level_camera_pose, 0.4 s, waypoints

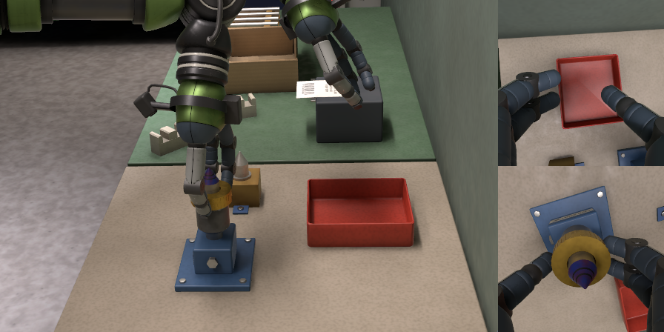R -72 487 901, 1 100 8, 25 -8 97, 42, tips 0 -31 144, 12 28 146, -12 28 146. L 121 413 1030, 48 86 -16, -25 -5 -97, 37, tips 0 28 145, 12 -27 146, -12 -27 146. Camera 598, -2 45 89, 100 5 0
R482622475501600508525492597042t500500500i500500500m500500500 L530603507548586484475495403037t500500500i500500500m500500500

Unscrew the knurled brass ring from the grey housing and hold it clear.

R482622476494600506435492576027t500524492i500482495m500484495 L530603508548586484475495403037t500501500
